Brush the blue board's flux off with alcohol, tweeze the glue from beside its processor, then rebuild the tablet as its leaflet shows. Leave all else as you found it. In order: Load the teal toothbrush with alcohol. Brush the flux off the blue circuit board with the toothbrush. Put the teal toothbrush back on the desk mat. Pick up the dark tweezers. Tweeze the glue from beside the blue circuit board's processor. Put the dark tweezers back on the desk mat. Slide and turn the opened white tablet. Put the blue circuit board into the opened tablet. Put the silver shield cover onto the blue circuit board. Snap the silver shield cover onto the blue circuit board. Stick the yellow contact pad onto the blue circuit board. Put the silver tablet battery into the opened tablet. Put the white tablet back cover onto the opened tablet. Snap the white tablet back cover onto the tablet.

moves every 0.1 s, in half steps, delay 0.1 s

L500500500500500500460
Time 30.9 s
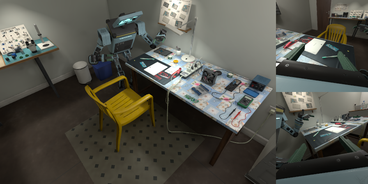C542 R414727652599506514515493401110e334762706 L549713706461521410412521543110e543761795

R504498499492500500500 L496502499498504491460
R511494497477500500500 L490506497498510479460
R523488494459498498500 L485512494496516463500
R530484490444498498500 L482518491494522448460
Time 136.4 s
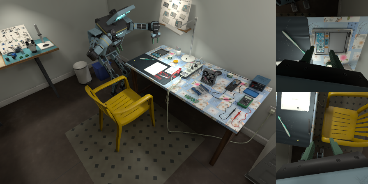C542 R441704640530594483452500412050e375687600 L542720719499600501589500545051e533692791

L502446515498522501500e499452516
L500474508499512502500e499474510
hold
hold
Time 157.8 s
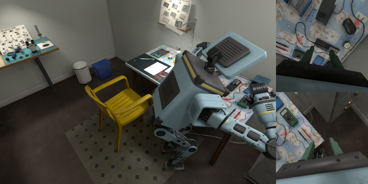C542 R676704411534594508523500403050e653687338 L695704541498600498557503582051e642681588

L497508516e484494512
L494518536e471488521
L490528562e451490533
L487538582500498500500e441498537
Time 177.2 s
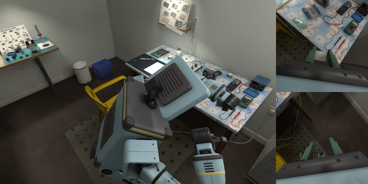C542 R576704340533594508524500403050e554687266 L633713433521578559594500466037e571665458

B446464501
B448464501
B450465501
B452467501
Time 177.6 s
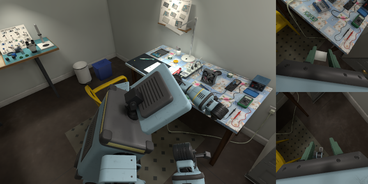C542 R553704323534594508524500403050e531687249 L610713416521578559594500467037e547665441

B455470501
B458472501
B461473501
B464475500
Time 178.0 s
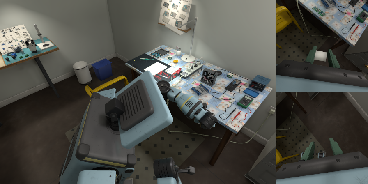C542 R534704309534594508524500403050e512687235 L590713403520578559594500467037e528665427

B467478500
B471480500
B475483501
B479486501
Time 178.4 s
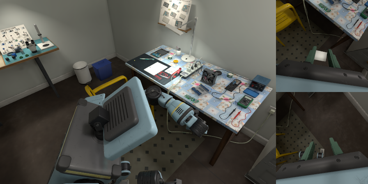C542 R519704299534594508524500403050e498687225 L576713392520578559594500467037e514665417

B483489500
B488491500
B492494500
hold
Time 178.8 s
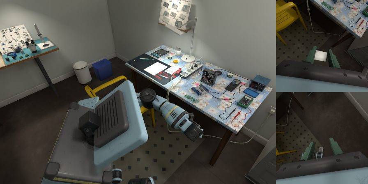C542 R512704293534594509525500403050e491687219 L569713387520578559594500467037e506665412

B498500500
B497502500
B495504499
B493506498
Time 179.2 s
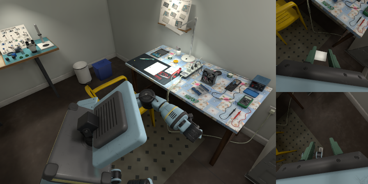C542 R511704293533594509525500403050e490687219 L568713386520578559594501467037e505665411

B491507497
B489509497
B486511497
B484513496
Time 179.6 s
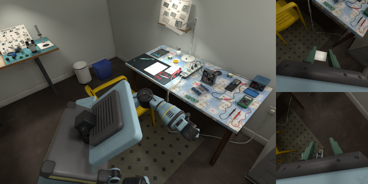C542 R507704295533594508524500403050e485687221 L564713388521578559594501466037e501665413

B482515495
B480517494
B478518494
B477520494
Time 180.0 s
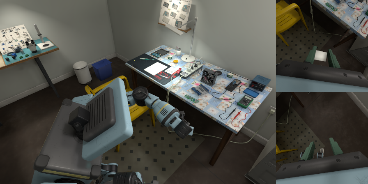C542 R498704300534594508522500403050e475687226 L557713392521578558594501465037e494665418

B475521494
B473523493
B471524492
B469526491
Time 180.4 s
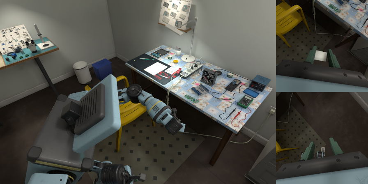C542 R486704307534594507521500402050e462687234 L547713398523578558593501463037e485665425

B467528491
B466529491
B464530491
B463531490
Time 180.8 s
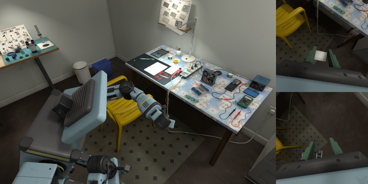C542 R471704316534594506518500402050e444687244 L534713405524578557592500461037e473665434

B462533489
B460534489
B459535489
B458535489
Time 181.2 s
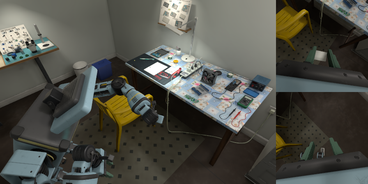C542 R453704328534594505515500401050e424687256 L519713415526578557591500458037e458665446

B457536488
B455537488
B454539488
B454539488
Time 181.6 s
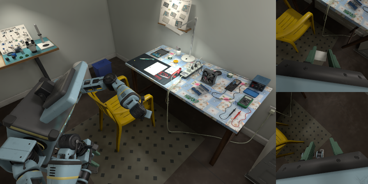C542 R433704341534594504511500401050e402687271 L502713426528578556589501454037e443665459

B454540487
B453540487
B452540487
B452540487
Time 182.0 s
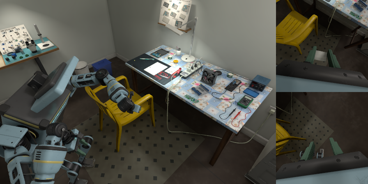C542 R412704357534594503507500400050e378687287 L484713439530578555587501451037e426665474

B451541487
B451542487
B451542487
B452542487
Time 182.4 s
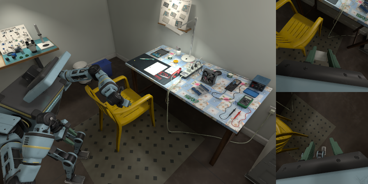C542 R391704374534594501503500400050e354687306 L466713453532578553585500448037e410665490

B451541487
B451541487
B452541487
B452541487
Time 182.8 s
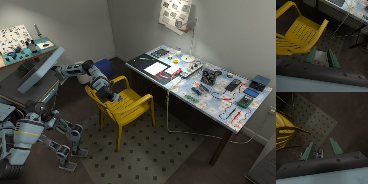C542 R371704392534594500499500400050e331687325 L449713468534578552583500444037e394665508

B453540487
B453539487
B454539488
B455539488
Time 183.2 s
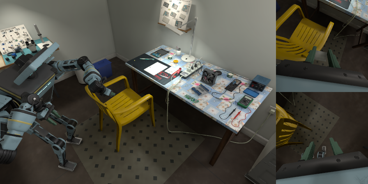C542 R351704410534594498495500400050e309687345 L432713483536578551581500441037e379665525

B456538488
B456537488
B457536489
B458535489
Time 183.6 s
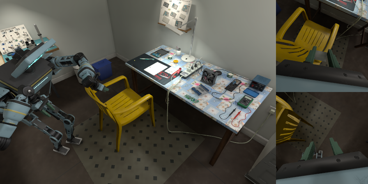C542 R334704428534594497492500400050e290687365 L418713498538578549579500438037e366665542

B460534489
B461533489
B462532490
B464530490
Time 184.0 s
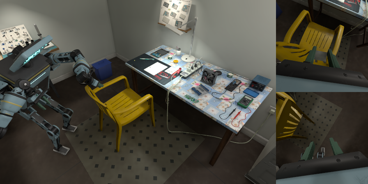C542 R319704445534594496489500401050e272687383 L405713512540578548576500436037e355665557

B466529491
B467528491
B468526492
B470525492
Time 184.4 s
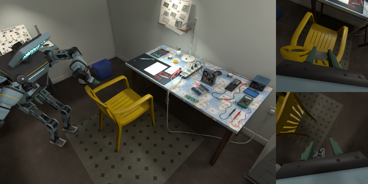C542 R306704459534594495486500401050e258687399 L394713524541578547575500433037e345665571

B472524492
B474522493
B476520494
B478518494
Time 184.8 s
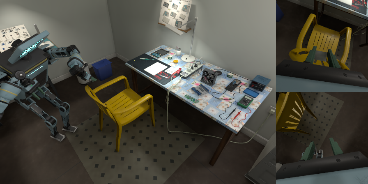C542 R296704472534594494483500401050e247687412 L386713534542578546573500432037e338665582

B480517494
B482515495
B484514496
B486512496
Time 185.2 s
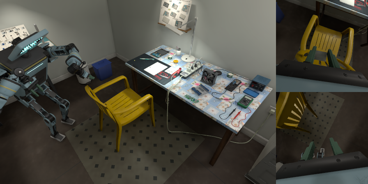C542 R289704481534594494482500402050e239687422 L380713542543578545572500430037e333665590

B488510497
B490508498
B492506498
B495504498
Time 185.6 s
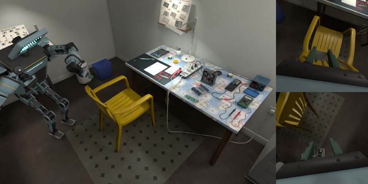C542 R285704486534594493481500402050e234687428 L376713546543578545571500430037e330665596

B497503499
hold
hold
B501502500
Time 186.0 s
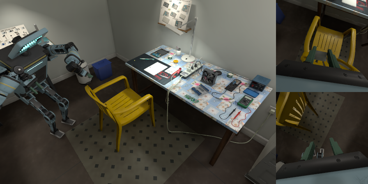C542 R284704488534594493480500402050e233687430 L375713548544578544571500430037e329665597

B502504500
B502506500
B503508499
B504510499
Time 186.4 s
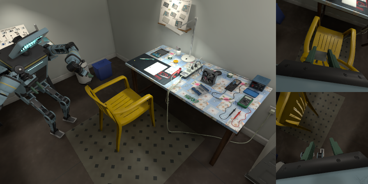C542 R285704489534594493481500402050e234687431 L376713549544578544571500430037e330665598

B504511499
B504512500
B505513499
B506515499
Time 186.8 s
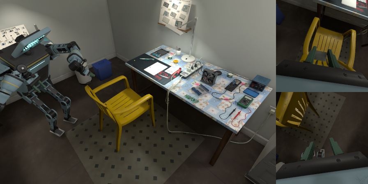C542 R288704492534594493480500402050e237687435 L380713552544578544571500429037e334665602

B507517499
B508518499
B508520499
B508521499
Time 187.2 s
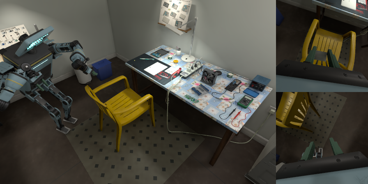C542 R294704497534594493480500402050e242687440 L385713557544578544571500429037e339665606

B509522499
B509524499
B510525498
B510526498
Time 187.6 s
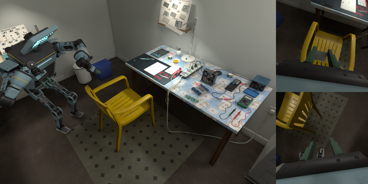C542 R301704504534594493480500402050e249687447 L392713564544578544570500429037e347665614

B511528498
B511529499
B512530499
B512531498
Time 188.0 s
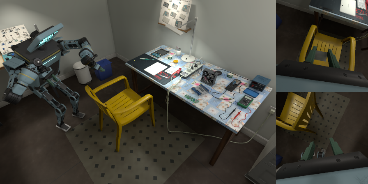C542 R309704513534594493479500402050e257687456 L401713572544578544570500429037e356665622

B513532498
B513533498
B514534498
B514534498
